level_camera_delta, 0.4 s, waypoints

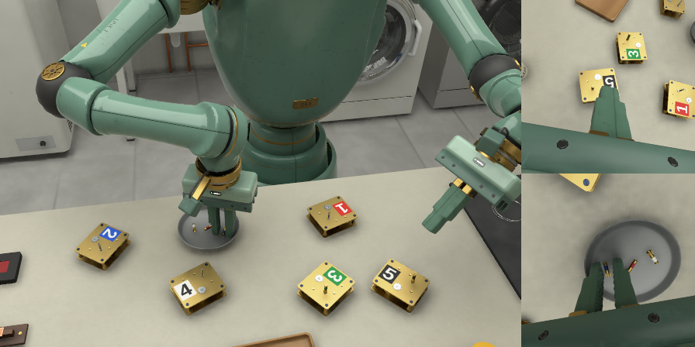R -63 663 591, 0 100 1, -98 -1 22, 13. L 253 562 510, -60 72 -35, -51 0 86, 0. Camera 1478, 0 67 74, 100 0 0

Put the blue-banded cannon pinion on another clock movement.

R500501500500500500487 L500500500500500500501
